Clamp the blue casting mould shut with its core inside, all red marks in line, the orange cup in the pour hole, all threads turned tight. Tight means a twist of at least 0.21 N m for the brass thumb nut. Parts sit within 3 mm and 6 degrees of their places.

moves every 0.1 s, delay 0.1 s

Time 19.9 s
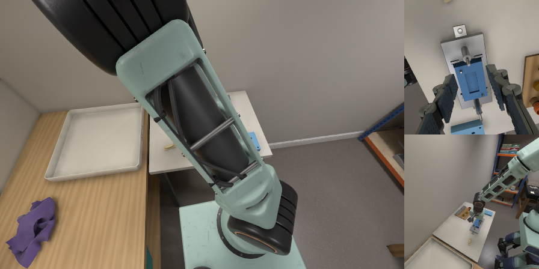C557 R484654353512598517474486595036e488515289

R449519490491492508500
R455525491488493503500
R463527492489495501500
R477525495492497500500
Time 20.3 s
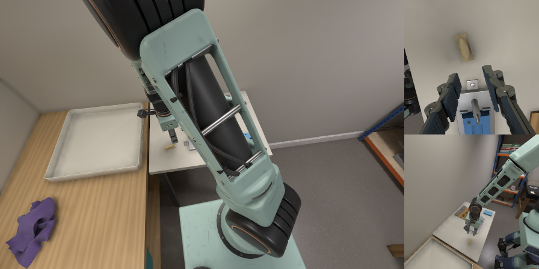C557 R464662348500600505464495593037e483522298

R489519497496498500500
R497511499
R500504500
hold
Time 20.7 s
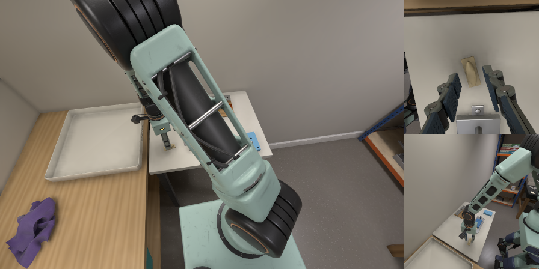C557 R459669347500600500462500593036e480526302

hold
R501506500
R503513499500501500500
R503514500
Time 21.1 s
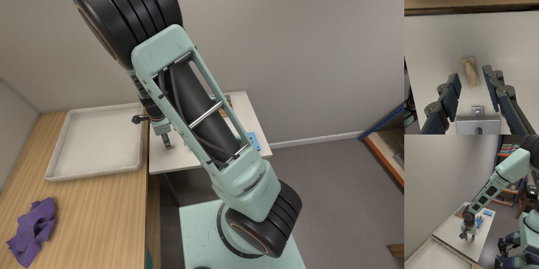C557 R459670347500600500462500593037e480527302

R501511500
R500506500
hold
hold
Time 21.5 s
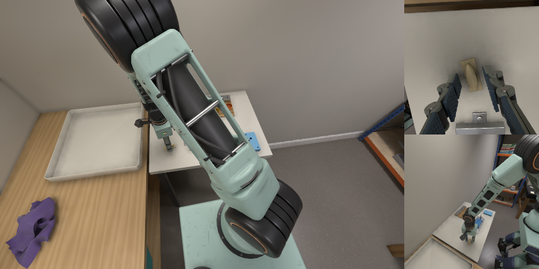C557 R460675347500600500463500593037e479529305

R500502500
R500503501500501500500
hold
R500501500
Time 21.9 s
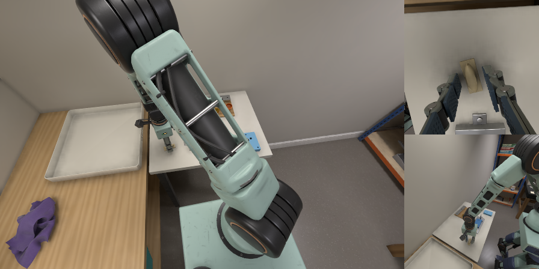C557 R460676347500600500464500593037e479530305

hold
hold
R500500500500500500474
hold
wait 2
